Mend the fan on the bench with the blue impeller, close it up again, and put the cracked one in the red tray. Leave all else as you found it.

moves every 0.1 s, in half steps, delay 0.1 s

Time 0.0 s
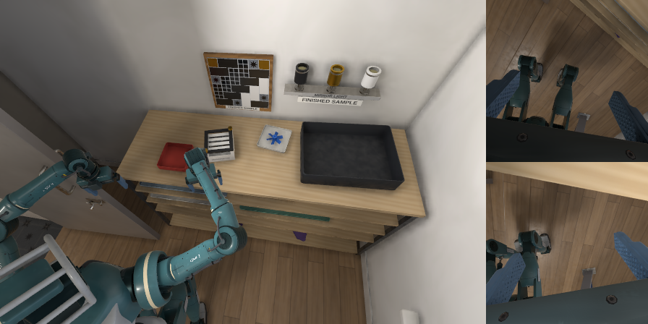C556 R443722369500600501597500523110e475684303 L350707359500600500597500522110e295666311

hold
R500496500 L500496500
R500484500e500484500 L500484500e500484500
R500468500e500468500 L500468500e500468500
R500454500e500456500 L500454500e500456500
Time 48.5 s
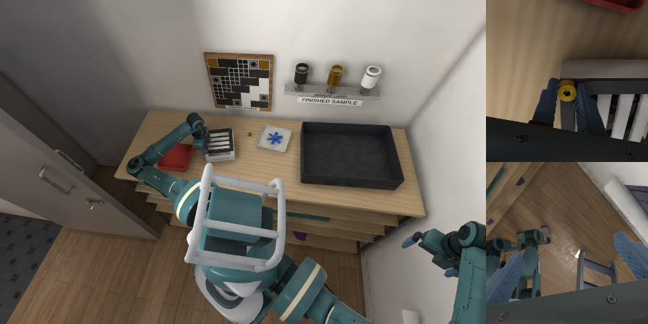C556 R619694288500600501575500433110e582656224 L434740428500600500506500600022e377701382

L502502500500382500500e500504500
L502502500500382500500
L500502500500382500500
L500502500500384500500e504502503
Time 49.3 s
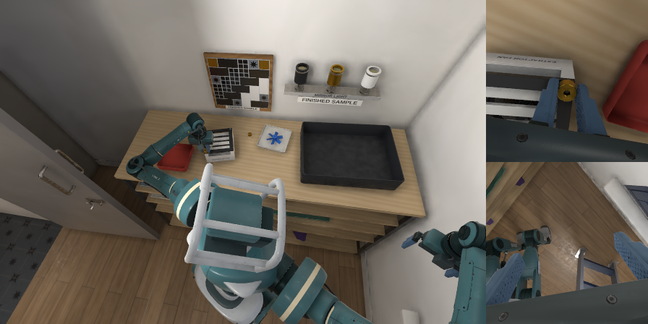C556 R619694288500600501575500433110e582656224 L434740428500600500400500496022e377701382

L500502502500382500500
L500502502500384500500e500502500
L500502502500384500500
L500502502500382500500
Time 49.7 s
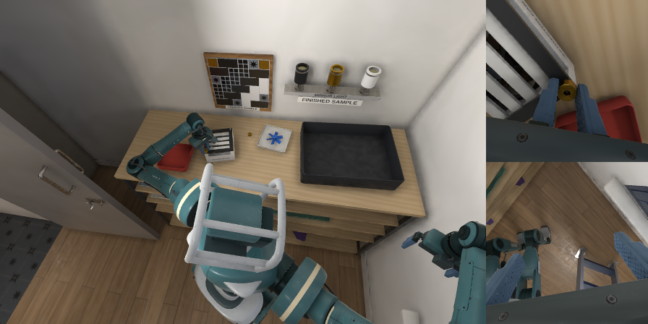C556 R619694288500600501575500433110e582656224 L434740428500600500436500423022e377702382

L500502502500382500500e500500500
L500502502500382500500
L500502502500390500500e504506503
L500502500500430500500
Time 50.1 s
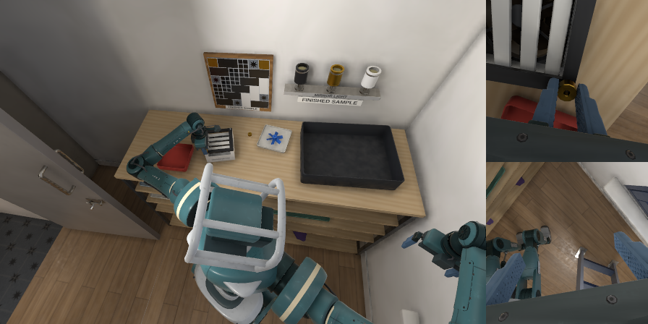C556 R619694288500600501575500433110e582656224 L434740428500600500514500401022e377702382

L500502500500472500500
hold
hold
L500502500500500500510
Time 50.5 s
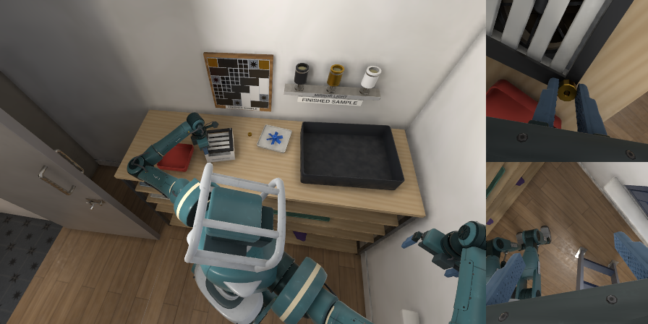C556 R619694288500600501575500433110e582656224 L434739428500600500535500406022e377702382

L500502500500500500509
hold
hold
L500500500500510500500
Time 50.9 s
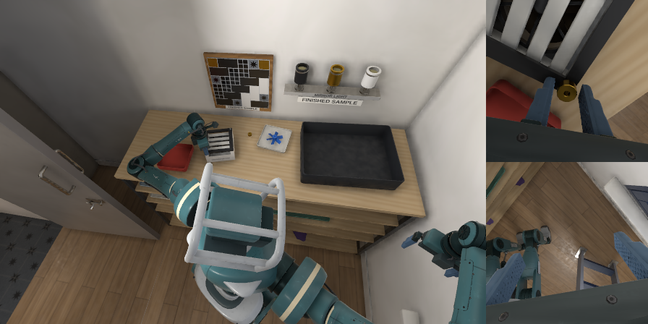C556 R619694288500600501575500433110e582656224 L434740428500600500535500406031e377702382

L500498500500550500500
L500498502500594500500
L500498502500618500500e502500502
L500500500500624500500
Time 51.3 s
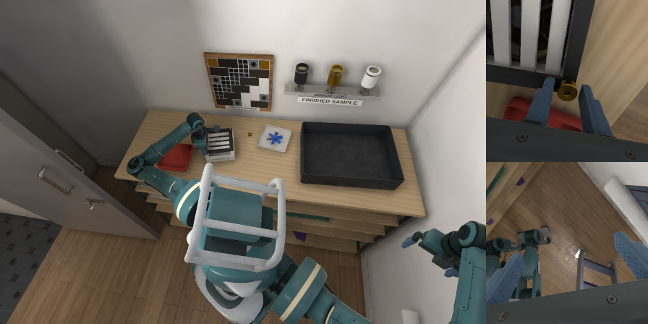C556 R619694288500600501575500433110e582656224 L434740428500600500491500400031e377702382

L500500500500624500500
L500500500500624500500e500502500
L500500500500624500500
L500500500500624500500
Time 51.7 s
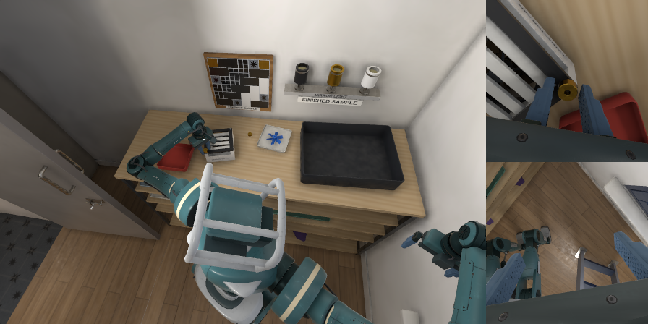C556 R619694288500600501575500433110e582656224 L434739428500600500417500444031e377702383

L500500500500624500500e500498500
L500500500500624500500
L500500500500624500500e498504498
L500500500500624500500
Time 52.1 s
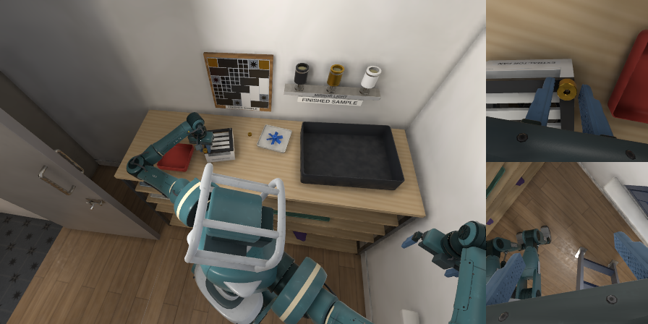C556 R619694288500600501575500433110e582656224 L434740428500600500404500528031e377701382

L500500500500624500500
L500500500500624500500e500500500
L500500500500624500500
L500500500500624500500e504504503
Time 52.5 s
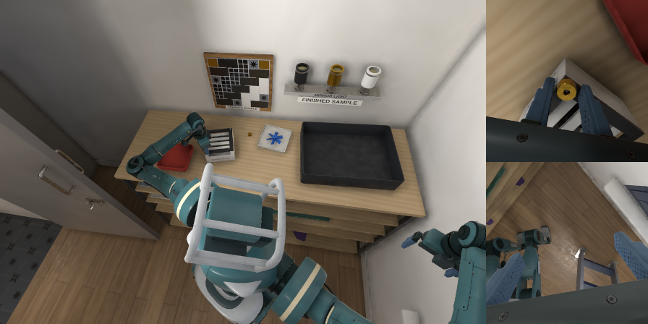C556 R619694288500600501575500433110e582656224 L434739428500600500461500592031e377701382

L500500500498624500500
L500500500500624500500
L500500500500624500500e500502500
L500500498500624500500
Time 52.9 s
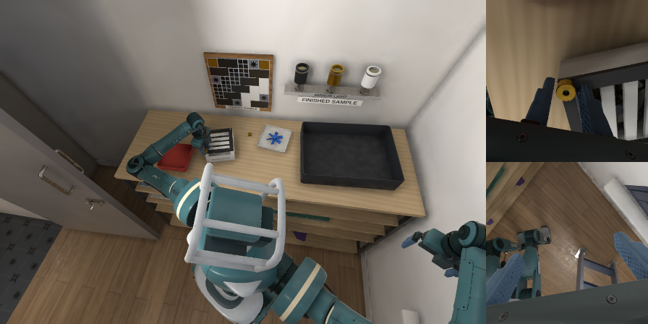C556 R619694288500600501575500433110e582656224 L434739428500600500547500588031e377701382

L500500500500624500500
L500500500500624500500e500498500
L500500500500624500500
L500500500500626500500e504504503
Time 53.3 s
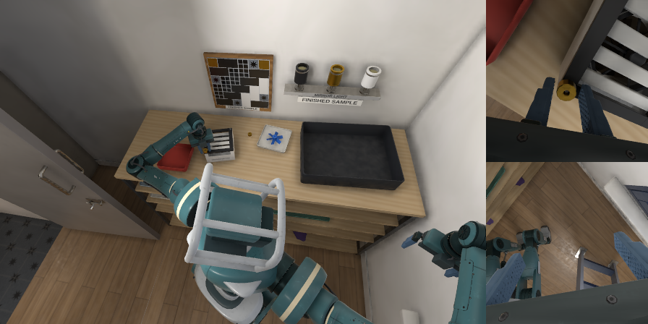C556 R619694288500600501575500433110e582656224 L434739428500600500598500520031e377701382

L500500500500626500500
L500500500500616500469
L500500500500574500500
L500500500500530500500
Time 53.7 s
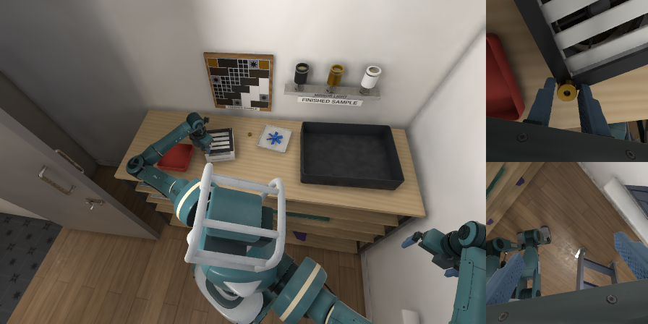C556 R619694288500600501575500433110e582656224 L434739428500600500580500440024e377701382

hold
L500500500500492500500
L500502500500450500500e504506503
L500502500500406500500
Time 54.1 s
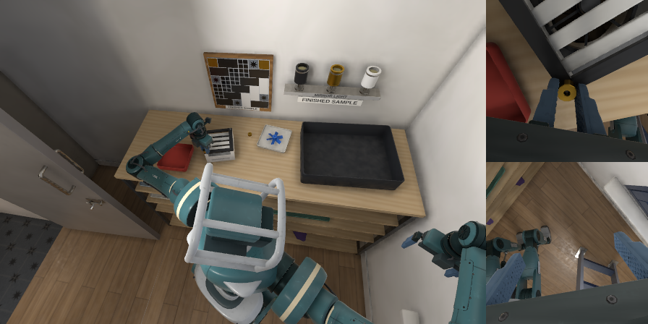C556 R619694288500600501575500433110e582656224 L434739428500600500580500440021e376701382

L500502500500382500500
L500502500500376500500e500500500
L500502500500376500500
L500502500500376500500e504504503
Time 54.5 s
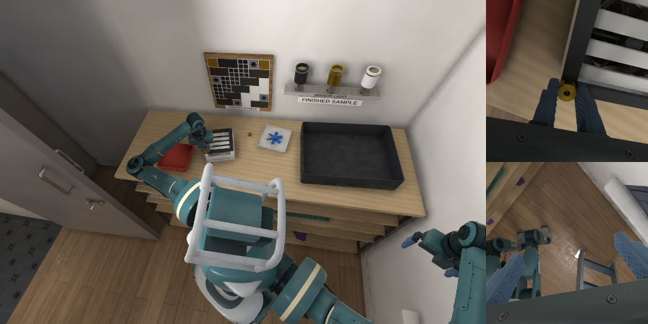C556 R619694288500600501575500433110e582656224 L434739428500600500598500519021e377701382

L500502500500376500500
L502502500500376500500
L502502500500376500500e502502502
L502502500500376500500
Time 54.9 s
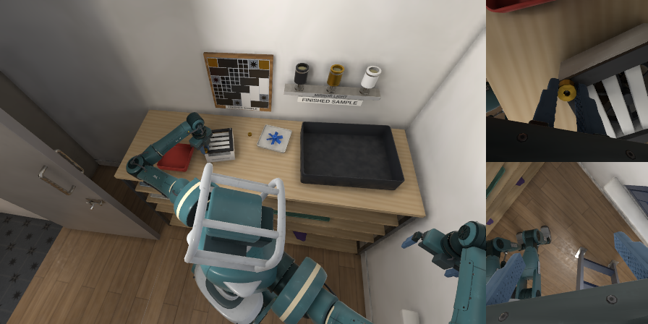C556 R618694288500600501575500433110e582656224 L434739428500600500548500588021e377701382

L502502500500376500500
L502502500500376498500e502502500
L502502500500376498500
L502502502500376500500
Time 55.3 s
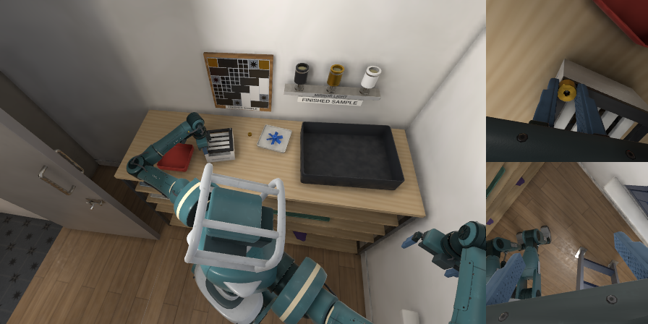C556 R619694288500600501575500433110e582656224 L434739428500600500462500593021e377702382

L502502502500376500500e502500502
L502502502500376500500
L502502502502374500500
L502502502502374500500e498502498
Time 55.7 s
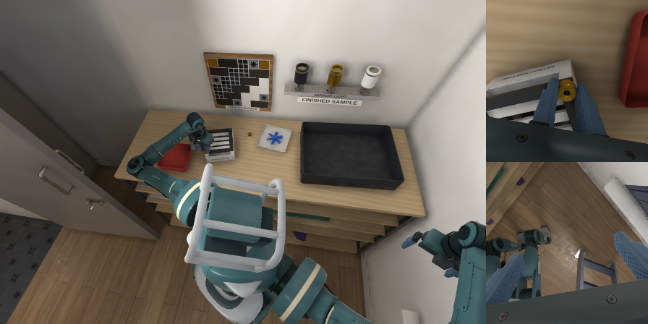C556 R619694288500600501575500433110e582656224 L434739428500600500405500530021e377702383

L502502502500376500500
L500502502500376500500e504504503
L500502502500376500500
L500502502500376500500
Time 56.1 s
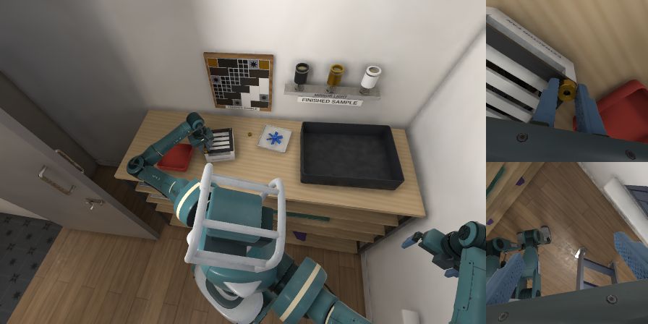C556 R619694288500600501575500433110e582656224 L434739428500600500417500445021e377702382

L500502502500376500500e504504503
L500502502500376500500
L500502502500376500500
L500502502500384502500
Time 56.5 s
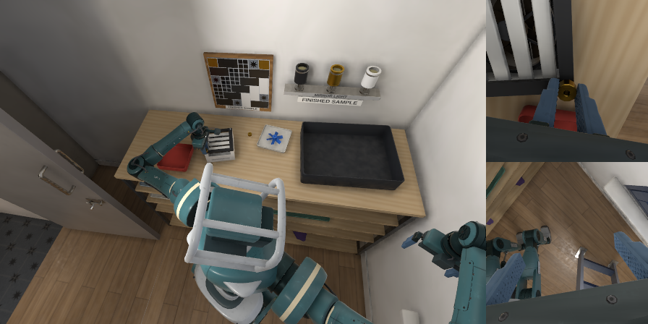C556 R619694288500600501575500433110e582656224 L434739428501600500490500401021e377702382

L500502502500424502500
Le500506500
L500502500500494500500
hold
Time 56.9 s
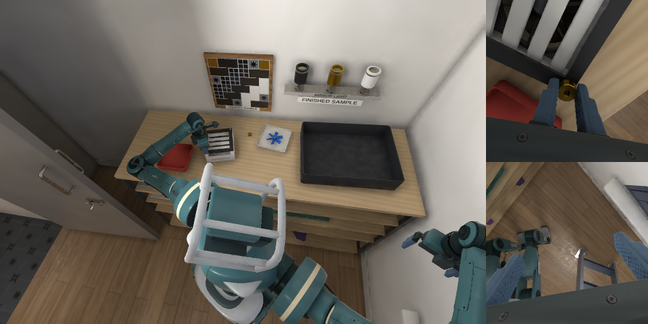C556 R619694288500600501575500433110e582656224 L434739428500600500534500406021e377702383

hold
L500502500500502500510
hold
hold
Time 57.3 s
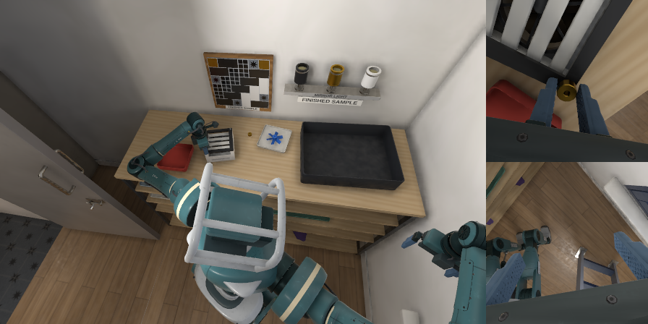C556 R619694288500600501575500433110e582656224 L434739428500600500534500406030e377702383

hold
L500500500500508500500
L500500500500548500500
L500498500500594498500
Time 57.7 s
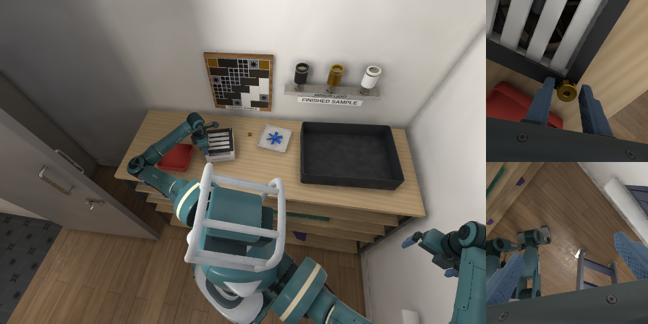C556 R619694288500600501575500433110e582656224 L434740428500600500529500404031e377702383

L500498500500618498500e498502498
L500500500500624500500
L500500502500624500500
L500500500500624500500e500502500
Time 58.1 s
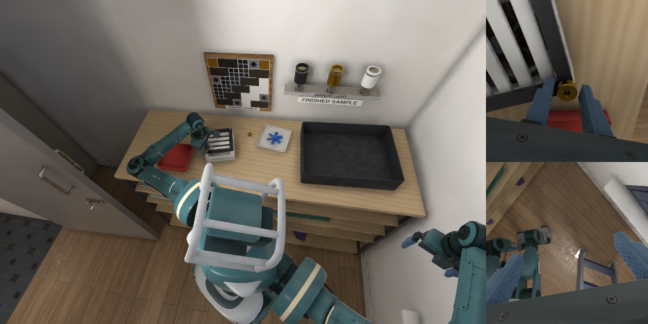C556 R619694288500600501575500433110e582656224 L434739428500600500449500414031e377702382

L500500500500624500500
L500500500500624500500
L500500500500624500500e500502500
L500500500500624498500
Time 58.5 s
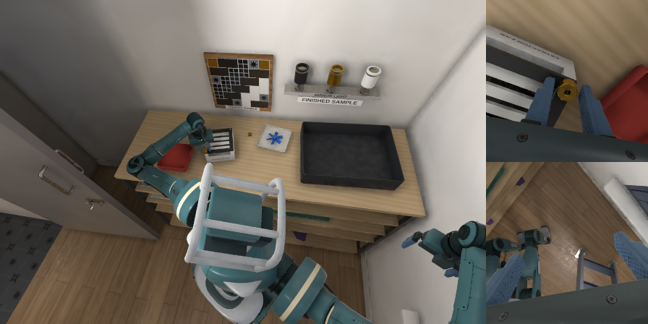C556 R619694288500600501575500433110e582656224 L434739428500600500401500485031e377701383

L500500500500624498500
L500500500500624500500e500500500
L500500500500626500500
L500500500500626500500
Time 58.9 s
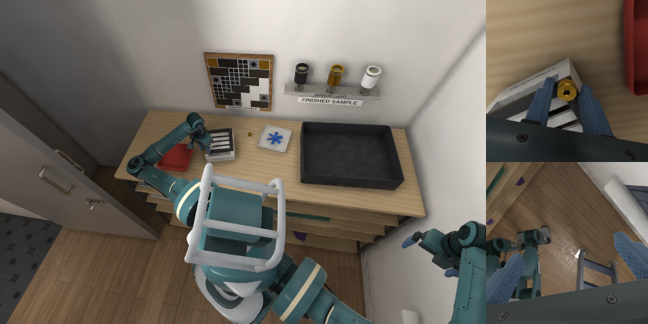C556 R619694288500600501575500433110e582656224 L434739428500600500426500567031e377702383

L500500500500624500500e500502500
L500498500500624500500
L500500500500624498500
L500500500500624500500e498504498
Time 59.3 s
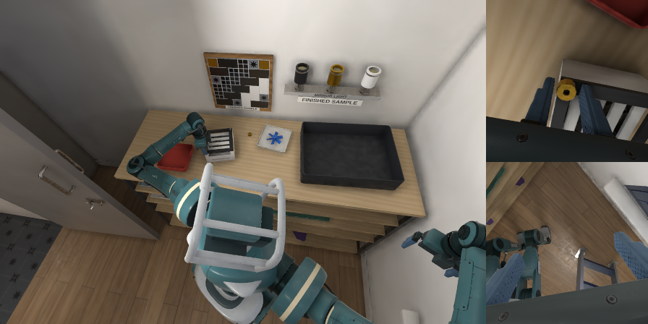C556 R619694288500600501575500433110e582656224 L434739428500600500506500600031e377702383

L500500500500624500500
L500500500500624500500
L500502500500624500500e500500500
L500500500500624500500
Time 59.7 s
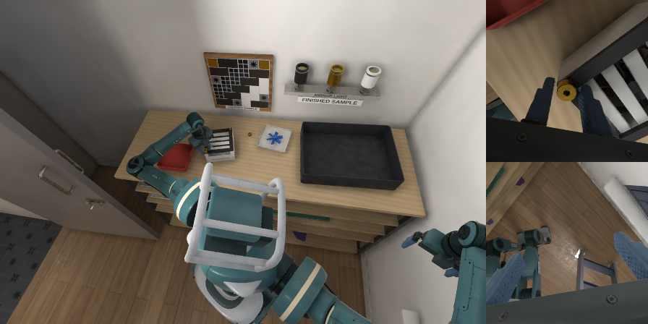C556 R619694288500600501575500433110e582656224 L434739428500600500581500559031e377701382

L500500500500624500500
L500500500500624500500e500498500
L500500500500624500500
L500500500500616500469e504504503
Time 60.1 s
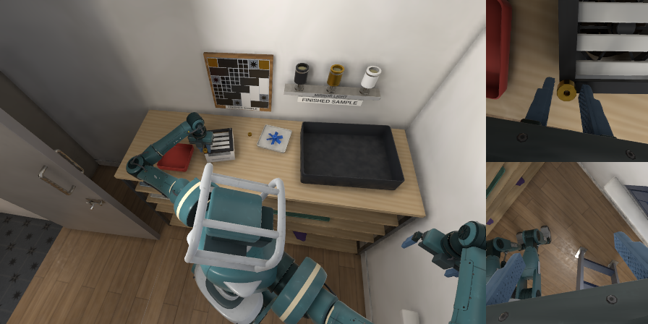C556 R619694288500600501575500433110e582656224 L434739428500600500597500475031e377701382

L500500500500576500500
L500500500500530500500
hold
L500500500500492500500
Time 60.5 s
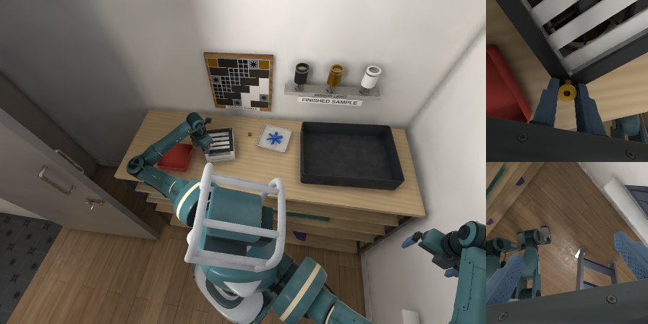C556 R619694288500600501575500433110e582656224 L434739428500600500576500435021e377702382

L500500500500450500500
L500502500500404500500
L500502500500382500500e500502500
L500502500500378500500
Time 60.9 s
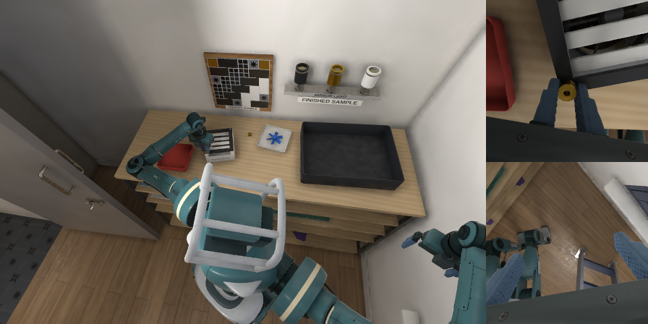C556 R619694288500600501575500433110e582656224 L434739428500600500597500475020e377701382

L500502500500376500500
L500502500500376500500e498502498
L500502500500376500500
L500502500500376500500e504504503
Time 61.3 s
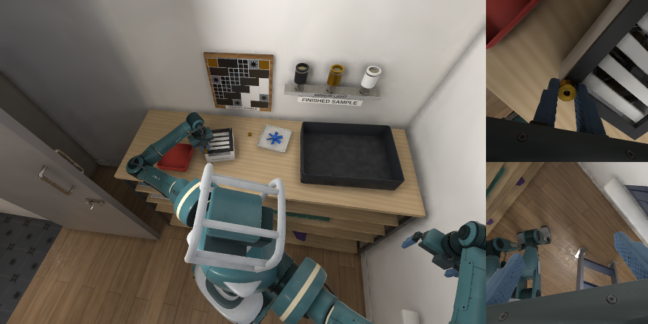C556 R619694288500600501575500433110e582656224 L434739428500600500581500558020e377701382

L500502500500374500500
L500502500500374500500
L500502500500376500500e500500500
L500502500500376500500
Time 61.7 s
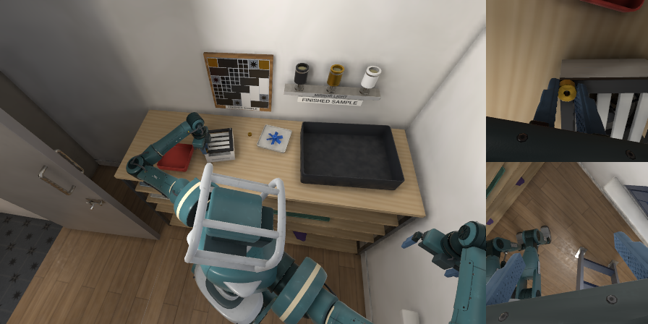C556 R619694288500600501575500433110e582656224 L434739428500600500506500600020e377701382

L500502500500376500500e504504503
L502502502500376500500
L500502502500376500500
L500502502500376500500e500502500
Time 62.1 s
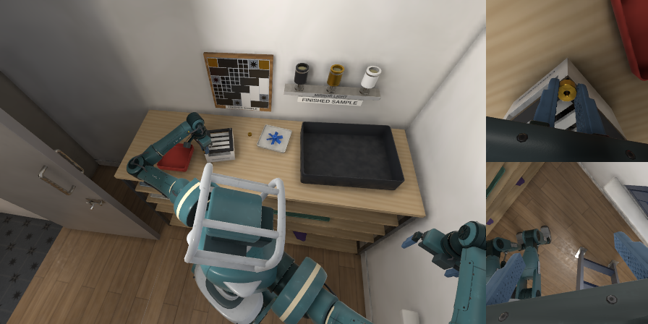C556 R618694288500600501575500433110e582656224 L434739428500600500427500568020e377702382

L500502502500376500500
L500502502500376500500
L500502502500374500500e500502500
L500502502500374500500
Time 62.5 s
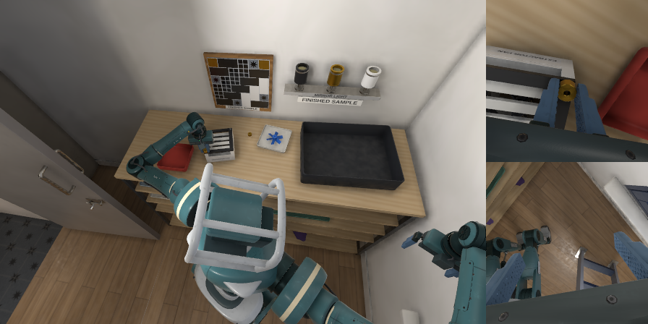C556 R619694288500600501575500433110e582656224 L434739428500600500401500487020e377701382

L500502502500376500500
L500502502500376500500e498502498
L500502502500376500500
L500502502500376500500e504506503
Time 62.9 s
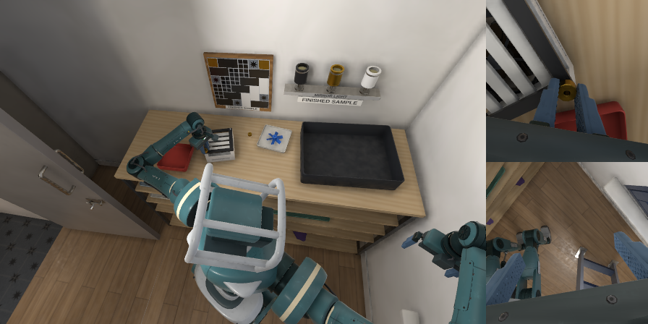C556 R619694288500600501575500433110e582656224 L434739428500600500448500415020e377702382

L500502502500376500500
L500502502500384500500
L500502502500424500500
hold
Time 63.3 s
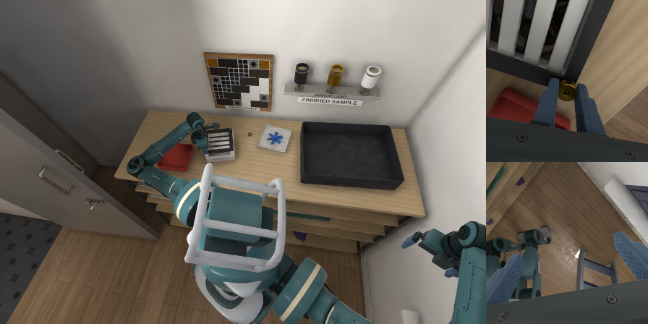C556 R619694288500600501575500433110e582656224 L434739428500600500528500404020e377702382

L500502500500494500500
hold
hold
L500502500500502500511
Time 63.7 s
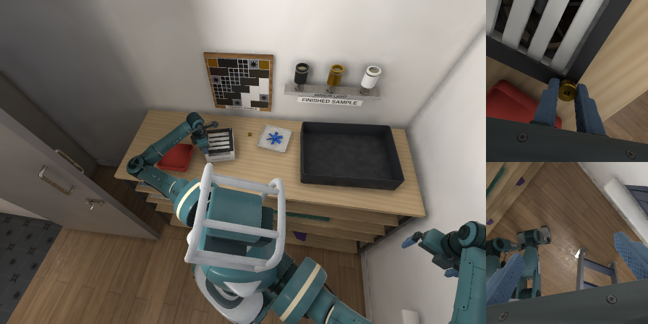C556 R619694288500600501575500433110e582656224 L434739428500600500534500406020e377702382

hold
L500502500500500500500
hold
L500500500500508500500
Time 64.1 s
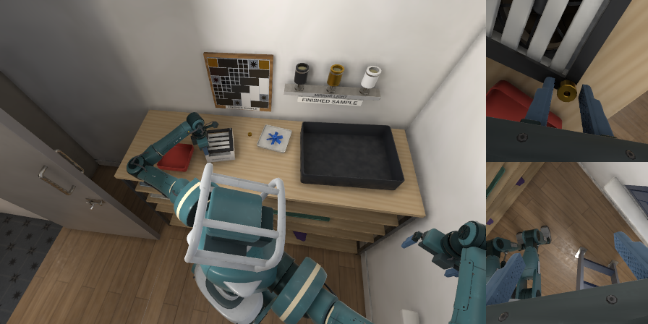C556 R619694288500600501575500433110e582656224 L434739428500600500534500406031e377702382

L500498502500550500500e500504500
L500498502500594500500
L500498500500618500500e500502500
L500500498500624500500
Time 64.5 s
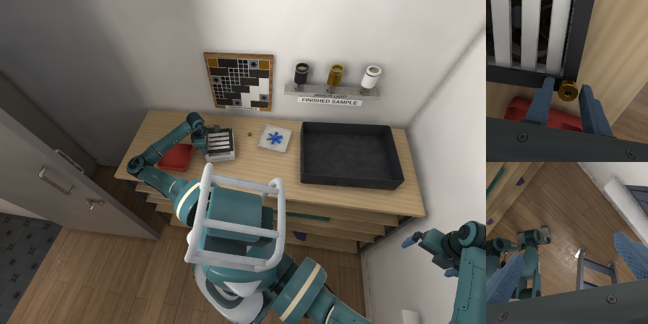C556 R619694288500600501575500433110e582656224 L434739428500600500491500400031e377702383

L500500500500624500500e500502500
L500500500500624500500
L500500500500624500500
L500500500500624500500e500502500
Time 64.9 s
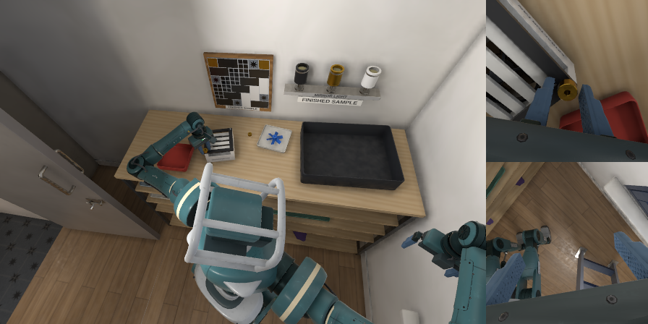C556 R619694288500600501575500433110e582656224 L434739428500600500417500444031e377702383

L500500500500624500500
L500500500500624498500
L500500500500624500500e500502500
L500500500500624500500
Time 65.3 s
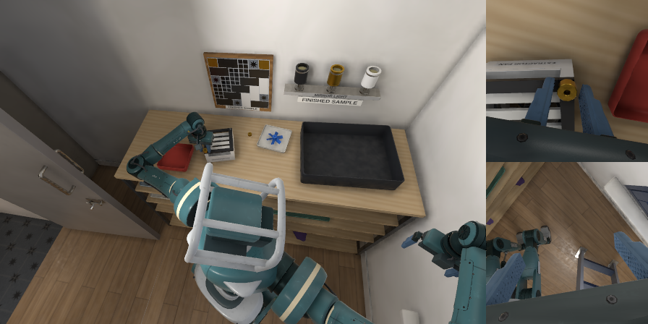C556 R619694288500600501575500433110e582656224 L434739428500600500404500529031e377701383

L500500500500626500500
L500500500500624500500e500498500
L500500500500624498500
L500500500500624498500e502502500
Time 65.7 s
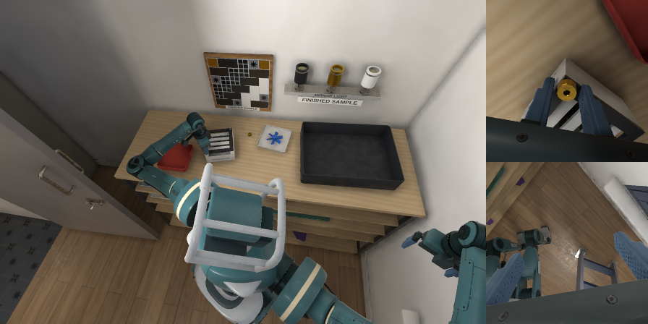C556 R619694288500600501575500433110e582656224 L434739428500600500462500593031e377701383

L500500500500624500500
L500500500500624500500e500502500
L500500500500624500500
L500500500500624500500e500502500
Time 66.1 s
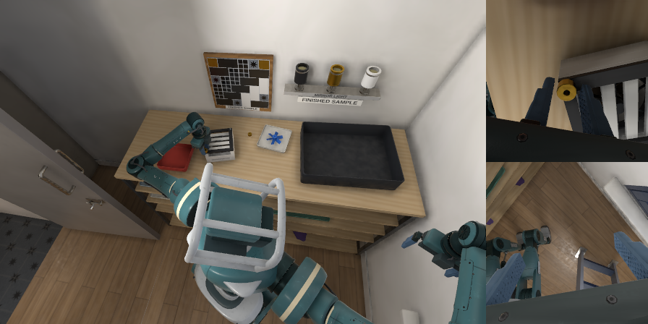C556 R619694288500600501575500433110e582656224 L434739428500600500548500588031e377701382

L500500500500624500500
L500500500500624500500
L500500500500624500500e500502500
L500500500500624500500
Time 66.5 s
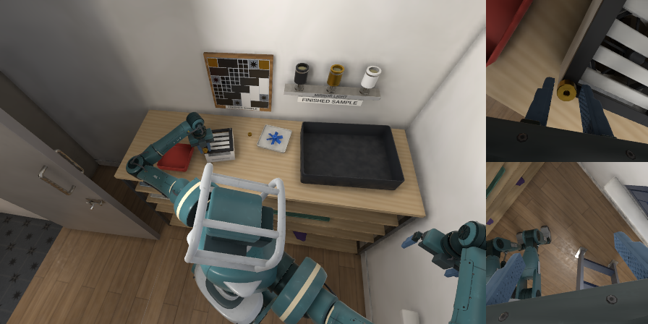C556 R619694288500600501575500433110e582656224 L434739428500600500598500519031e377701382

L500500500500624500500
L500500500500616500469e500500500
L500500500500576500500
L500500500500530500500
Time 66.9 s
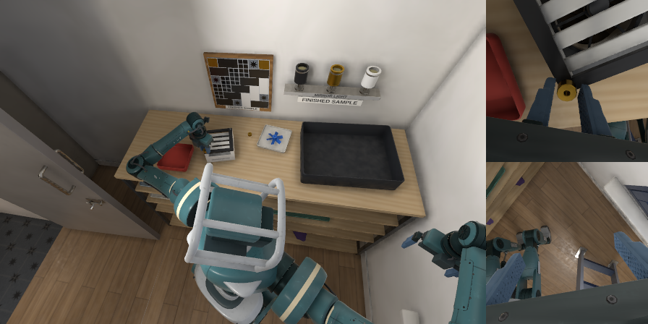C556 R619694288500600501575500433110e582656224 L434739428500600500580500440025e377701382

hold
L500500500500492500500
L500502500500450500500
L500502500500406500500e498502498
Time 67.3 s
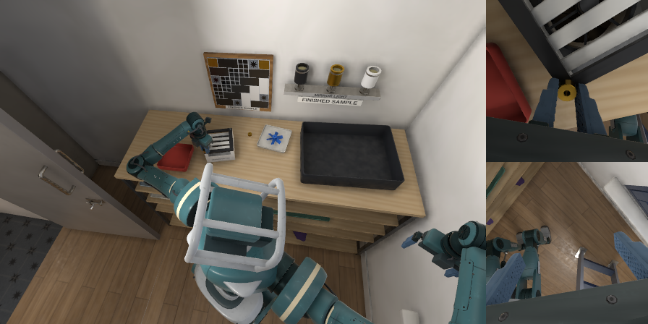C556 R619694288500600501575500433110e582656224 L434739428500600500580500439022e377701382

L500502500500382500500
L500502500500376500500e498504498
L500502500500376500500
L500502500500376500500e500502500
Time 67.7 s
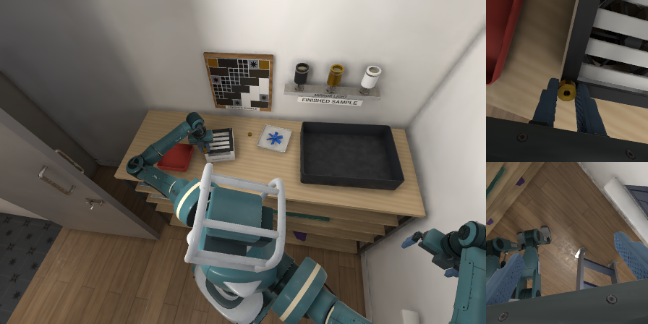C556 R619694288500600501575500433110e582656224 L434739428500600500598500518022e377701382

L500502500500376500500
L500502500500376500500e504504503
L500502500498376500500
L500502500500374500500
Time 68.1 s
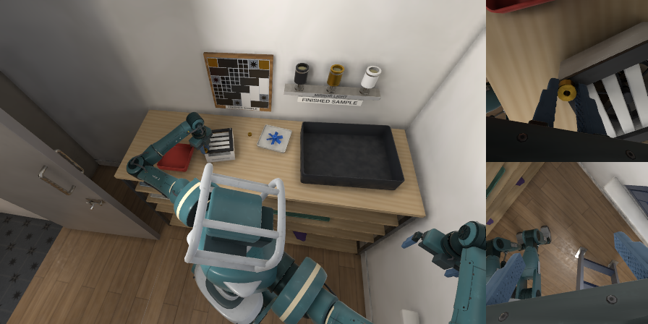C556 R619694288500600501575500433110e582656224 L434739428500600500549500587022e377702382

L500502500500374500500e500500500
L500502500500376500500
L500502500500376500500e504506503
L500502502500376500500
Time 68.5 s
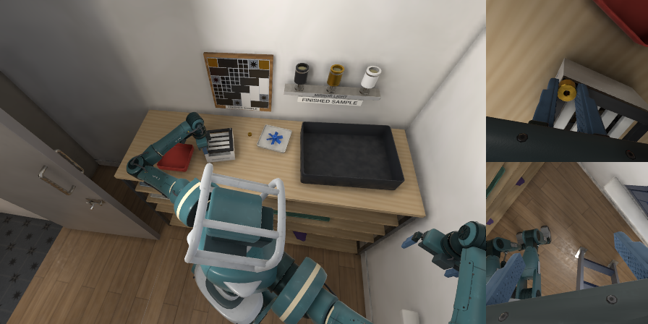C556 R619694288500600501575500433110e582656224 L434739428500600500463500593022e377702382

L500502502500376500500
L500502502500376500500e500500500
L500502502500376500500
L500502502500374500500
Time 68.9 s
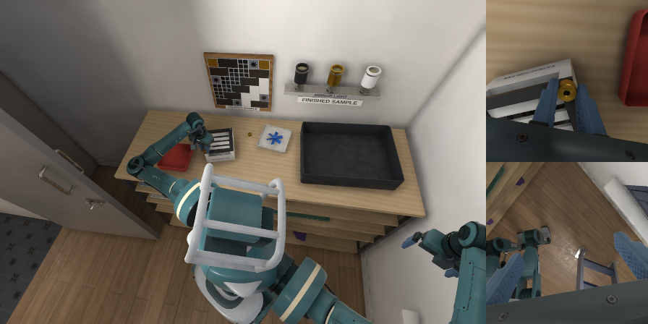C556 R619694288500600501575500433110e582656224 L434739428500600500405500530022e377702382

L500502502500374500500e500502500
L500502502500376500500
L500502502500376500500
L500502502500376500500e498502498
